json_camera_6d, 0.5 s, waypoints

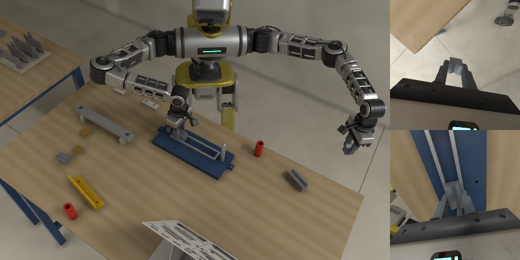R -63 10 1379, -2 64 77, -55 64 -54, 30. L 578 64 1265, -1 64 77, -9 -77 63, 30. Base. Camera 1119, 1 -64 -77
{"right": {"position": [-0.063, 0.010, 1.379], "rotation": [0.836, 0.434, -0.335, -0.548, 0.636, -0.544], "gripper": 0.030}, "left": {"position": [0.578, 0.064, 1.265], "rotation": [-0.996, 0.063, -0.068, -0.092, -0.767, 0.634], "gripper": 0.030}, "base": [0.000, 0.000, 0.000]}

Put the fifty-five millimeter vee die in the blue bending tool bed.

{"right": {"position": [-0.064, 0.009, 1.380], "rotation": [0.836, 0.436, -0.332, -0.548, 0.640, -0.538], "gripper": 0.044}, "left": {"position": [0.578, 0.064, 1.265], "rotation": [-0.996, 0.063, -0.068, -0.092, -0.768, 0.634], "gripper": 0.020}, "base": [0.000, 0.000, -0.001]}
